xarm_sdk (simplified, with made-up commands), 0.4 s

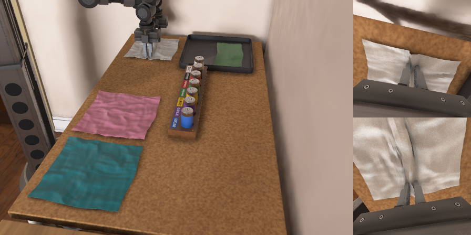R 463 45 13, 0 0 -100, 91 -41 0, 12. L 538 209 13, 0 0 -100, 91 -42 0, 12. Base. Camera 254 -1310 677, 20 77 -61, 97 -25 0
right.set_servo_cartesian([462.8, 45.5, 13.1, 180.0, 0.1, 65.7])
right.set_gripper_position(92)
left.set_servo_cartesian([538.1, 208.7, 13.1, 179.9, -0.2, 65.3])
left.set_gripper_position(91)
base.move(0.0, 0.0, 0.0)

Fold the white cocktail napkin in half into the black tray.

right.set_servo_cartesian([463.6, 45.2, 10.0, 180.0, 0.2, 65.3])
right.set_gripper_position(45)
left.set_servo_cartesian([538.2, 208.8, 9.9, 179.9, -0.1, 65.3])
left.set_gripper_position(43)
base.move(0.1, 0.0, 0.0)
